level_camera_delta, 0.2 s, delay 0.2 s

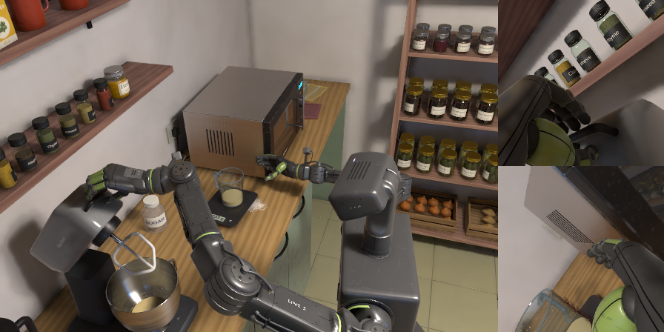R -17 1021 1450, -97 10 -21, -21 2 98, 96, tips 15 -25 115, 21 119 116, 4 119 117, -12 119 114, -28 117 93. L -405 667 873, -76 65 1, 65 76 -1, 25, tips 15 -26 124, 21 -66 126, 4 -66 126, -12 -67 122, -28 -70 109. Camera 1165, -4 57 82, 100 6 0

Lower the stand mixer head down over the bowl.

R500500500t500500500i500500500m500500500r500500500l500500500 L507504497500500502475t500493500i500511500m500508499r500502499l500509500
